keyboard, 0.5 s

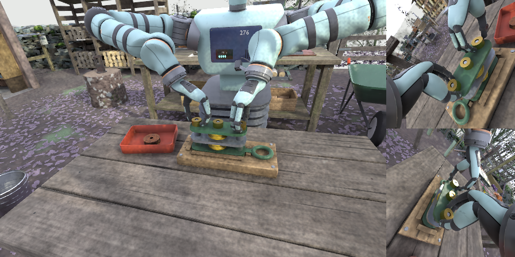R -7 256 487, -2 100 0, 85 2 -52, 30, tips 13 19 105, 18 61 105, 4 61 105. L 109 258 452, 0 100 1, 61 -1 79, 30, tips 12 -19 104, 18 -62 105, 4 -61 105. Base. Camera 377, -3 50 86, 100 7 0

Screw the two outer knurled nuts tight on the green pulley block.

R> a1 q23 l1 x8 thumb 0 6 -1 index 0 -4 -1 middle 0 -3 0 L> a1 q27 x7 thumb 0 -3 -1 index 0 6 0 middle 0 4 0
